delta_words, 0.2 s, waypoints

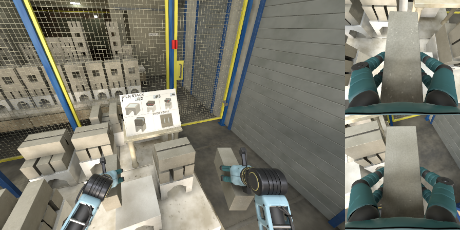R 244 507 370, 0 74 67, 100 0 0, 58, tips 18 -38 131, 19 37 131, -19 37 131, -19 -38 131. L -286 593 405, -23 72 65, 94 1 33, 58, tips 18 37 131, 19 -37 131, -19 -37 131, -19 37 131. Base. Head 0 31. Camera 1002, 0 53 85, 100 0 0

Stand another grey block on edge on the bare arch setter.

R up 10 near 6 tipaway 1 close 15t500526494i500460486m500460486r500540487 L right 1 down 42 near 6 tipnear 1 cw 2 tipright 1 close 15t500475494i500541487m500541487r500460487 B500500500
